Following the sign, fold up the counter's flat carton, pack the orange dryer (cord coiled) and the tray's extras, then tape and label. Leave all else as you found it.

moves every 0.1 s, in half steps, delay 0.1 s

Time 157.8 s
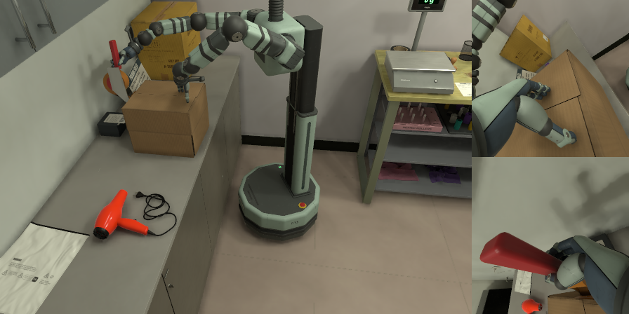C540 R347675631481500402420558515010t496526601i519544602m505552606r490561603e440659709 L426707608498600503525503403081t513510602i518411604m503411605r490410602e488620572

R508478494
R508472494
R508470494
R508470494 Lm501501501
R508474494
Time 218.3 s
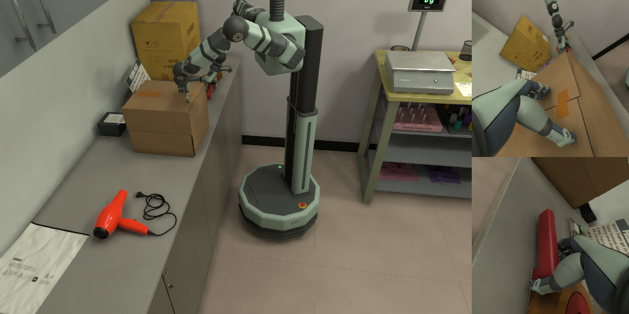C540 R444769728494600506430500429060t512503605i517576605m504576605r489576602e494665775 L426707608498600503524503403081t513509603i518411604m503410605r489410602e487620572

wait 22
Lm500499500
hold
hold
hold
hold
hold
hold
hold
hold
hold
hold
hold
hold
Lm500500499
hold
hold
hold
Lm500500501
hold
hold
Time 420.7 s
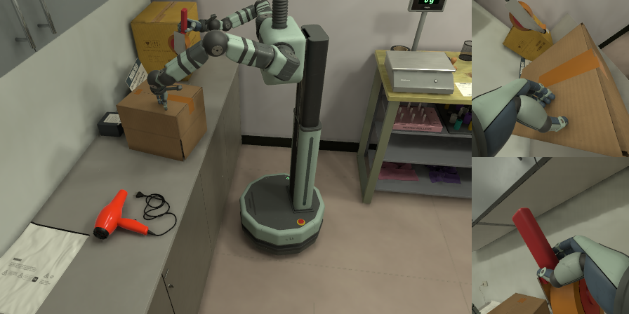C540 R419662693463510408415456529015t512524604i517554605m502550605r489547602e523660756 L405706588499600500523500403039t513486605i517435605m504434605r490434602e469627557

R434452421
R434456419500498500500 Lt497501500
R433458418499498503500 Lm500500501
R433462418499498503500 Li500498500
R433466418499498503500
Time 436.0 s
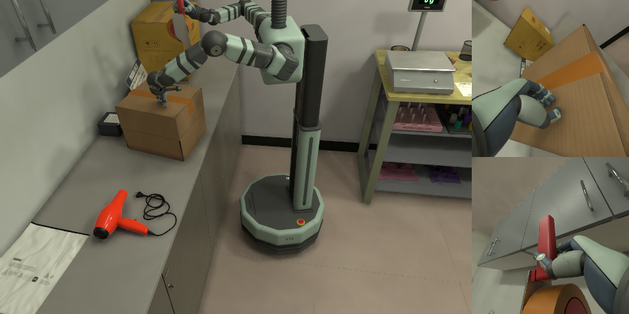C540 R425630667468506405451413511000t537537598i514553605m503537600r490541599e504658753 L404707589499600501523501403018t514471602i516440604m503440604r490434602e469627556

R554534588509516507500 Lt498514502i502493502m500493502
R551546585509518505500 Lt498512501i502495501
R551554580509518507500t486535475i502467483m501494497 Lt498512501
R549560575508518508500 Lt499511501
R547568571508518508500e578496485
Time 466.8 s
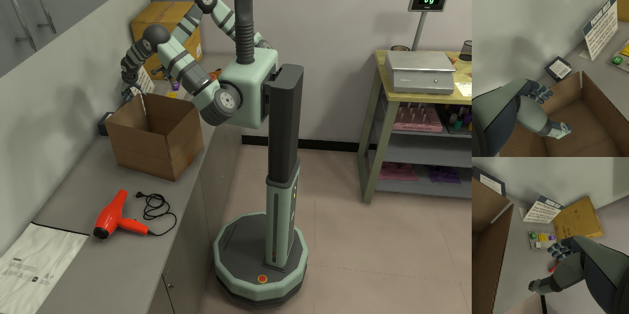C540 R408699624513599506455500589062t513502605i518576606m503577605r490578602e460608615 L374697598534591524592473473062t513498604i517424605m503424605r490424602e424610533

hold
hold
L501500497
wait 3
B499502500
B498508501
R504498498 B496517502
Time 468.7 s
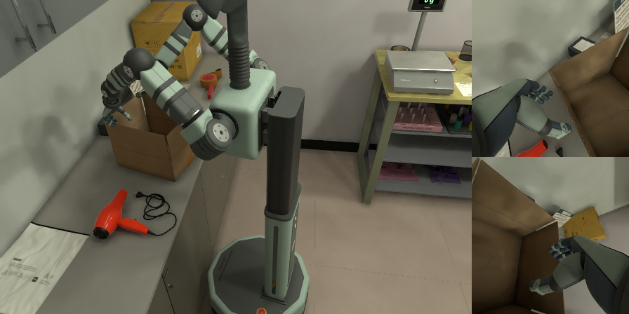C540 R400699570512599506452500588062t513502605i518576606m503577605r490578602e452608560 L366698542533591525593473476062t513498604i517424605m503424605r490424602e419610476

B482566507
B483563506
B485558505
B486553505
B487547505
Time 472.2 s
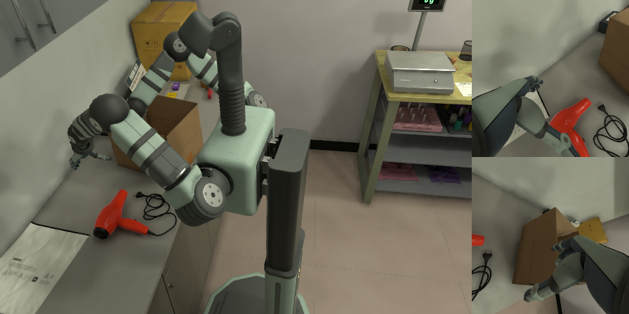C540 R393699514512599507449500586060t512489603i513587604m505537562r492533557e446608509 L360698485532591526594473479081t513531589i518390590m503390591r490389588e415610424

R502504499t500502501i500499500 L502502499t500500501r500501501
R502524499t500509501i500496501 L502516499t500497504i500503503m500504503r500505504
R502550499t500512497i500493499 L501534497t500496504i500507506m500505504r500506504
R501578497500498500500t500514491i500493494 L500554496i500509507m500505504r500506504
R500596496t500511488i500492490 L500566496t500497502i500505504m500505504r500505504
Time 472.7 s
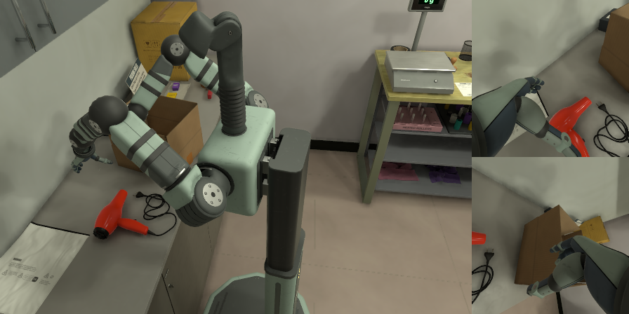C540 R393706514512599507449500586046t512499603i513580606m505537562r492533556e443611509 L360702484532591526594473479081t513528592i518395594m503393594r490394591e414612425

R500602496501498502500t501509489i500492487 L500572496i500504503m500505504r500504504
R500604496501498502500t500504494i500494492 L500572494501502502500t500498501r500503503
R500604496t500503497i500496495 L500570494t500498502
R500604496500498500500t500502500i500498500 L500570496t500497502
R500602496t501513498i502487497m500500498r500501498 L500570496t500497502
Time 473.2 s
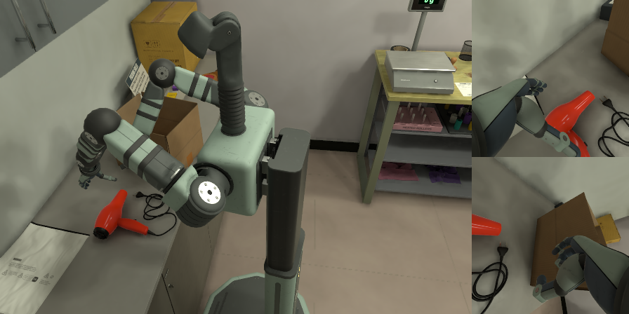C540 R392733512512599507448500585030t513510591i513569592m505537562r492533556e431628506 L359721483532591526594474478081t513525595i518400598m503399598r490398596e407622428

R501600497501498502500t500501499i500499499m500500501r500501500 L500570496t500499501m500501500
R501586497501498502500t500509498i501491496m500500499r500500499 L500560496t500494503i500505502m500504501
R503566497t500494500i499506500m500500501r500500501 L501546497t500499501i500499500m500501500
R503536497500498500500 L502524499i500499499m500499500
L504506498
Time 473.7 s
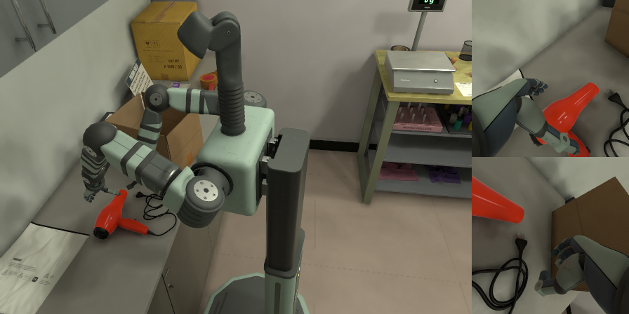C540 R392755512512599508447500585022t513516590i514563590m505537562r492534555e425647502 L359737482532591526594473478081t513520598i518401598m503401599r490399596e402634430

R503498501
hold
hold
hold
R501498502 L501498502
R501498502
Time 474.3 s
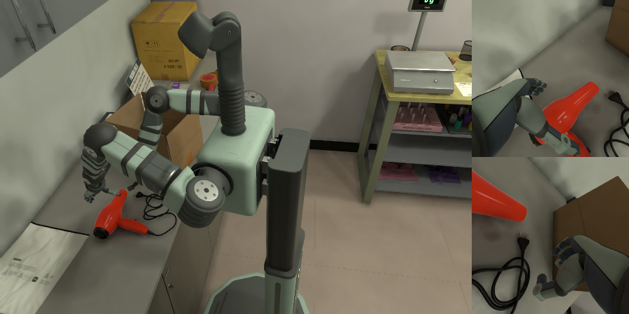C540 R392756512512599508446500584028t513511590i513568591m505537562r492534555e424649502 L359737482532591526594474478081t513521597i518400597m503399599r490399596e402634430

R501498502
L503500501
hold
hold
R502516499e498520505 L502518499
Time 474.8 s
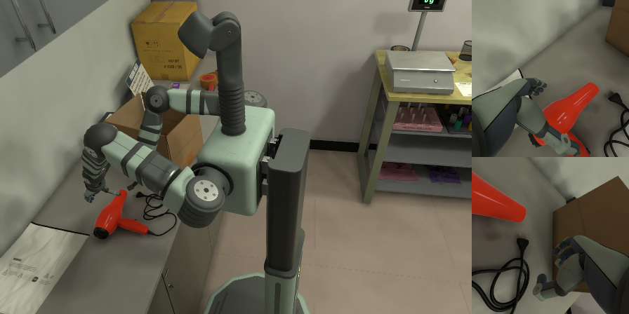C540 R392756512512599508446500584028t513511590i513568591m505537562r492534555e424649502 L359737483532591526594474478081t513521597i518400597m503399599r490399596e402635430

R501534497501498502500e495546509 L500540500
R500554496e495564509 L498566501
R500566494500498500500 L496578500
R500560496500498500500 L497576499
R502546495 L501562497
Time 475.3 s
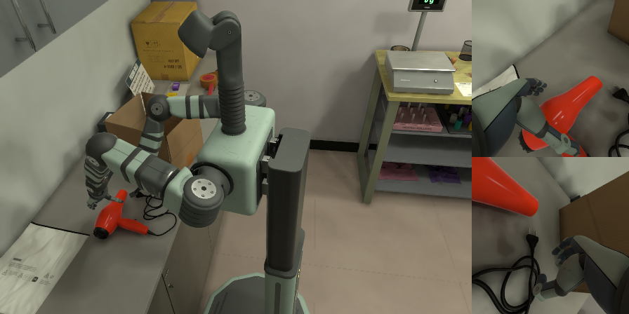C540 R391766511512599508446500584028t513511590i513568591m505537562r492534555e424659503 L358750483532591525594473478081t513521597i518400597m503399599r490399596e400645432

R503530497 L502548499
R504522498 L504540500
R503516501 L503532501
R501512502 L502524499
R503508501 L502514499
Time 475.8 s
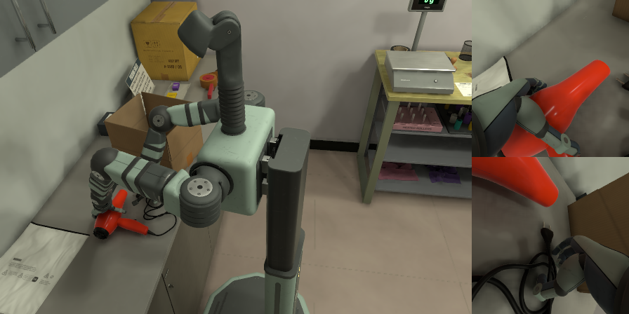C540 R391774511511599508445499583028t513511590i513568591m505537562r492534555e424667501 L358763483532591525594474478081t513521597i518400597m503399599r490399596e399657433

hold
Ri500500501
hold
Lm500502501r500503502
Li500503502m500505503r500507504
hold
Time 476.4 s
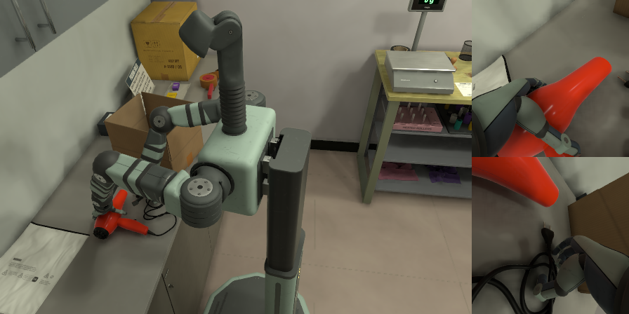C540 R391775511511599508445499583028t513511590i513567591m505537562r492534555e424668501 L358764483532591525594474478081t513522597i518400597m503399599r490399596e399659433

Li500503502m500505503r500507503
Li500503502m500505503r500506503
Li500503502
Li500503502m500504503r500504502
Ri500501501 Li500503502m500505502r500505501
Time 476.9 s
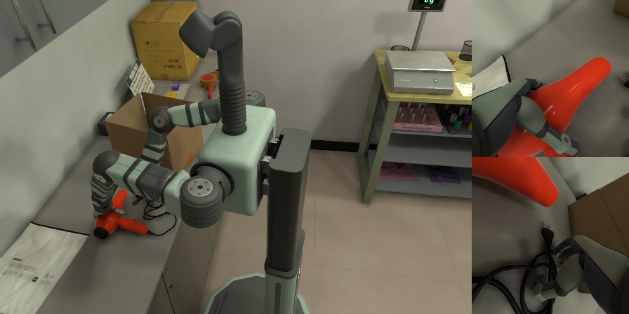C540 R391775511511599508445499583028t513511590i513567591m505537562r492534555e424668501 L358764483532591525594474478081t513522597i518404600m503407603r490409602e399659434

Li500503502m500505501r500505500
Rt500499501 Li500504502m500506500r500504500
Li500504502m500505500r500504500
Li500504502m500505500r499505500
Li500503502m500506500
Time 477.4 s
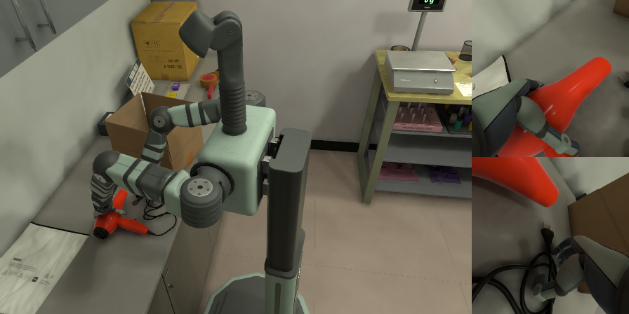C540 R391774511511599508445499583028t513511591i513567591m505537562r492534555e424668501 L358764483532591525594474478081t513522597i518410603m503415605r490416602e399659434

Ri500501501 Li500503501m500505500r500504500
Lt499500499i500499499m500505500r500499500
Rt500499500 Lt499501498m500501500
Lt499494503i500503501m500501500r500501500
Lt499491505r500501500
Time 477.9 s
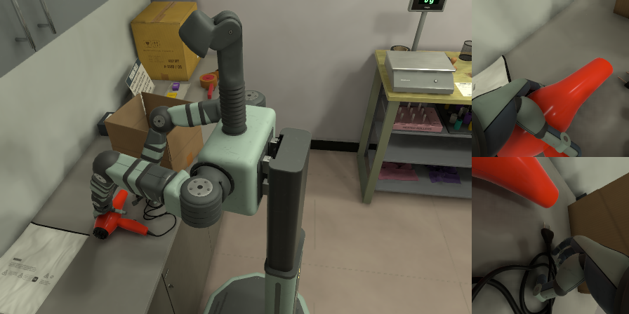C540 R391774511511599508445499583029t513511591i513567591m505537562r492534555e424668501 L358764483531592525594474478081t513525595i518411604m503420605r489419602e399659434

hold
Ri499502501 Lt500493504r500501500
hold
Rt500501500i500499501
Rt501505500i501495500 Lt500497501i499503501m500502500r500502500
hold
Rt501505500
Rt501504500i501495500
hold
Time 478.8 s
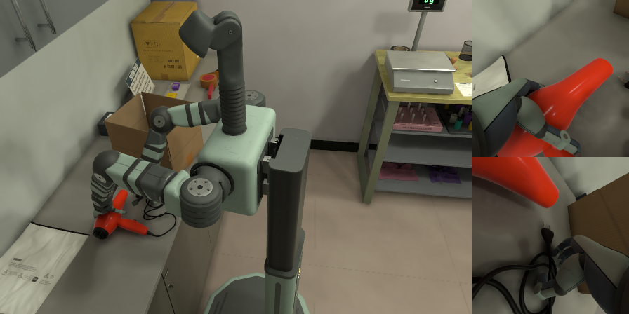C540 R391775511511599508445499583022t513515590i514561591m505537562r492534555e424668501 L358764483531592525594474478081t515522597i517412605m503420605r489419602e399659434

Ri500496501
Rt500503501i500496501 Lt497496502i500502501r500502500
Ri500496501
Rt501503501i501496501
Rt501504501i500496501
Ri500496501
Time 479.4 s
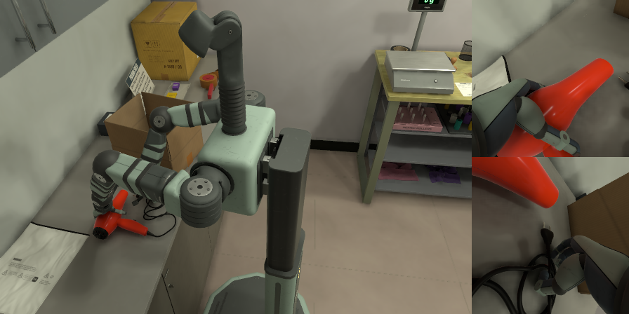C540 R391775511511599508445499583017t513518590i514557591m505537562r492534555e424668501 L358764483531592525594474478081t513521597i518412605m503420605r489419602e399659434

Rt501504500i500496500 Lt500497501r500503500
Rt501504500i500496500
Rt501504500i500496501
hold
Rt501503501i501496501
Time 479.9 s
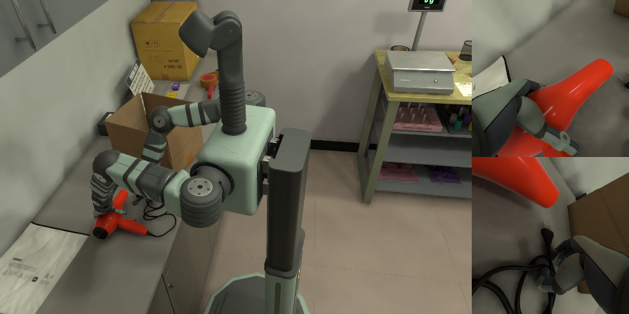C540 R391775511511599508445499583009t514523590i515552591m505537562r492534555e424668501 L358764483531592525594474478081t513523596i518412605m503420605r489420602e399659434

Rt500504501i500496501
Ri500496501
Rt500504500i500496500
Rt501504500i501495500
Rt501504500
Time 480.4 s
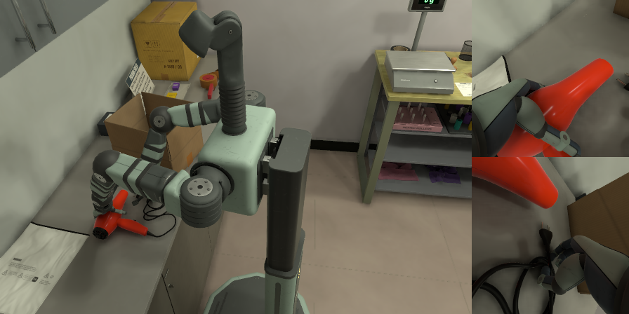C540 R391774511511599508445499583005t514525591i515550591m505537562r492534555e424668501 L358764483531592525594474478081t514523596i518412605m503420605r489419602e399659434

Rt501504500 Lt499494503i500501500
Rt501502500i500499500
Rt501504498i500496498m500500499r500500499
Rt501508496i501492496m500500497r500500497
Rt502512494i502489494
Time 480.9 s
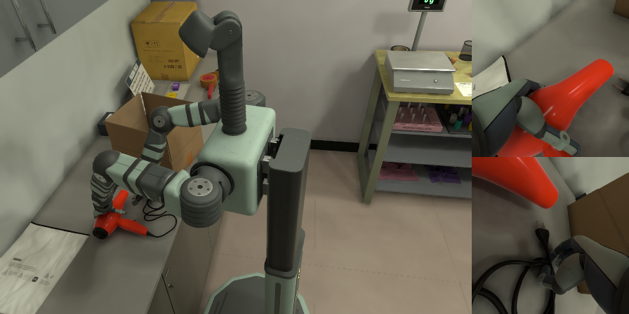C540 R391775511511599508445499583003t514527590i516548591m505537562r492534555e424668501 L358764483531592525594474478081t514522596i518412605m503420605r489420602e399659434

Rm500500497
Rm500500497r500500498
Rt501511495r500500498
Rm500500497r500500498
Rr500500498
Rm500500498r500500498 L501500497
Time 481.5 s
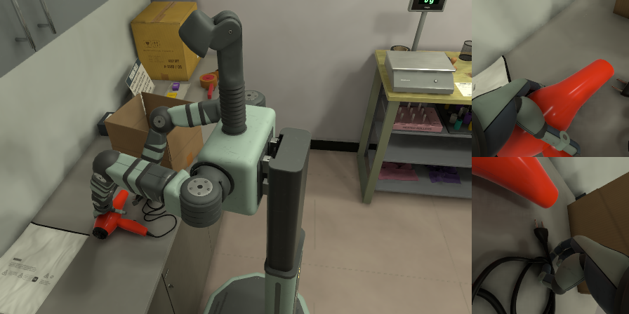C540 R391775512511599509445499584001t515528589i516547590m505537556r492534551e424668501 L358764483531592525594474478081t513522596i518412605m503420605r489420602e399659434

Rm500500498r500500498 L501498497
Rm500500498r500501498 L499494498
Rm500501498 L499492498t500494503m500502500
hold
Rr500501499 Lt500495503i499500500m500503500r501504501
Lt500495502i499501500m500504500r501505501
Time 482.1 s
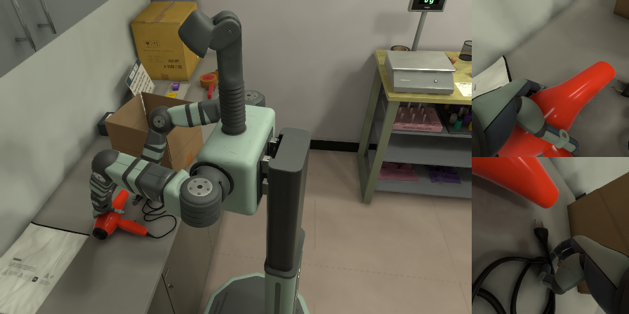C540 R391775512511599509445499584002t515528589i516547590m505538553r492535548e424668501 L357763483532591525594474478081t513518599i517415606m503421605r489420602e399658433

Lt500495502i500501500
Lt500495502i500502501m500505500
Lt500494502i500502501m500505500r500504500
Lt499494502i500503501
Lt499494502i500504501m500506500r500505500
Lt499494502i500504501m500507499
Lt499493502i500505501m500508499r501506500
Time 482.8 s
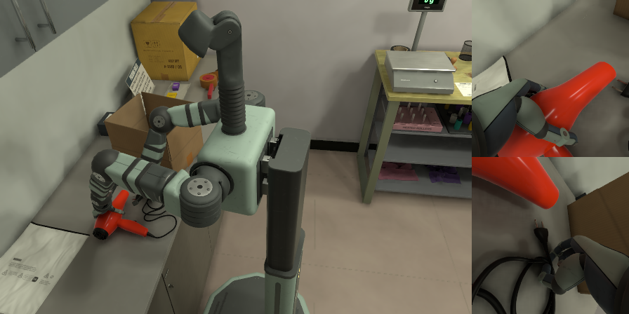C540 R391775512511599509445499584002t515528589i516547590m505538553r492536547e424668501 L357763483532591525594474478078t514511602i517418607m503423606r489422603e399658433

Lt499489503i500511500m500518498
Lt498482504i500515499r501507500
Lt498481504i500513499m501519498
Li500508499r500507500
Lt499489502i500503500m500508499r500503500
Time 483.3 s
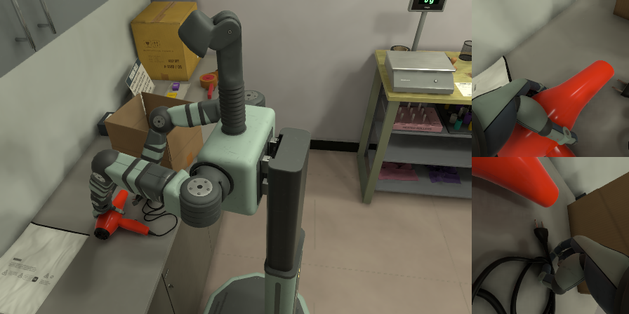C540 R391775512511599509445499584002t515528589i516547590m505538553r492536547e424668501 L357763483532591526594474478073t514511603i517427606m503425606r490423603e399658433

L503496497500502500500t501498501i500499501m499500500r500499500
L504496494500504500500t501499500i500499501m500499500
L504496494500504500500i500499501m500499500r500499500
L505496496500504500500t500499500r500499500
Lt499501500i500499500m500499499r500498500
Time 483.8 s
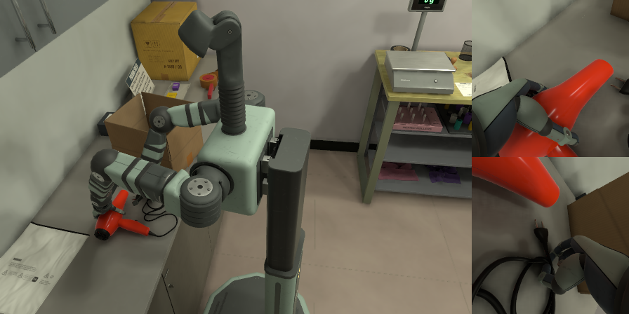C540 R391775512511599509445499584002t515528589i516547590m505538553r492536547e424668501 L358763482532591525593474475077t515512602i518423607m503423606r489422603e399658433

L501498497t499504499i500495500m500494500r500494500
Lt498505498i500487497m500486499r500490499
Lt498506496i500482493m501484497r500487497
Lt498507496i500484493m501486495r500486495
Lt499503498i500491495
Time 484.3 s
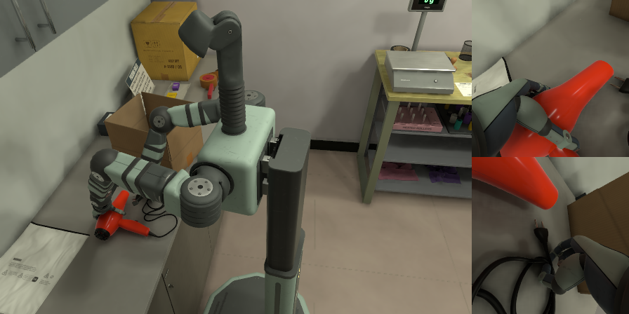C540 R391775511511599509445499584002t515528589i516547590m505538553r492536547e424668501 L358763482532591525593474475081t513519599i518408603m503406603r489407600e398657433

Lt500499500i500503501m500504502r500503502
Lt500495502i500509503m500505503r500505503
Lm500505503
Lt500497501i500504500m500506501r500505501
Lt500496502i500501500m500506501r500505501
